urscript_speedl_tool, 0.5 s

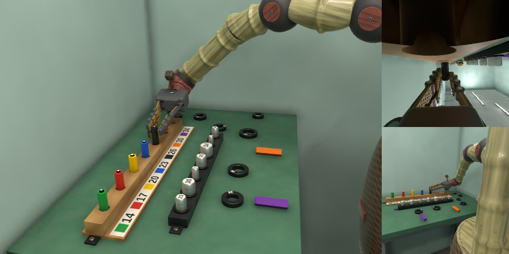R -108 391 894, -27 23 -94, 96 0 -27, 20. Camera 1268, -1 40 92, 100 3 0

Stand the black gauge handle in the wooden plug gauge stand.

speedl(in_tool([0.014, 0.001, 0.003, 0.00, 0.00, 0.00]), a=5)
rq_move(227)
